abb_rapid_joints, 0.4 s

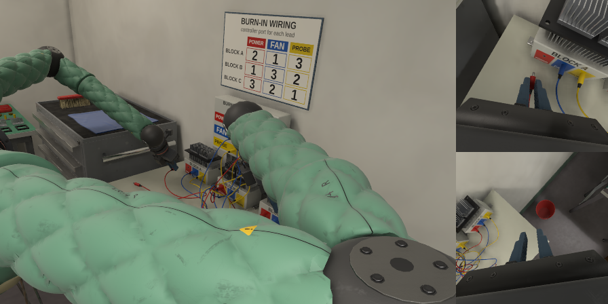R joints 125 75 -122 136 -107 87 -85, 595 -402 1090, 35 -24 -91, -57 -82 0, 20. L joints 99 51 -124 115 -136 61 -84, 778 286 857, 55 13 -83, 22 -98 -1, 11. Torso joints 681. Base. Camera 69 -782 1476, 64 66 -39, 74 -67 6
T_ROB_R: MoveAbsJ [125.5,74.9,-121.6,136.1,-107.1,87.2,-85.4], vmax, fine, tool0;
T_ROB_R: g_MoveTo 20.5;
T_ROB_L: MoveAbsJ [98.6,51.1,-124.1,115.4,-136.3,61.0,-84.1], vmax, fine, tool0;
T_ROB_L: g_MoveTo 10.7;
Set_torso [681.3];
Set_base [0.0,0.0,0.0];

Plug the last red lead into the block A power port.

T_ROB_L: MoveAbsJ [98.5,50.9,-125.0,112.2,-136.1,51.5,-95.3], vmax, fine, tool0;
T_ROB_L: g_MoveTo 0.0;
Set_base [0.0,-0.1,0.0];
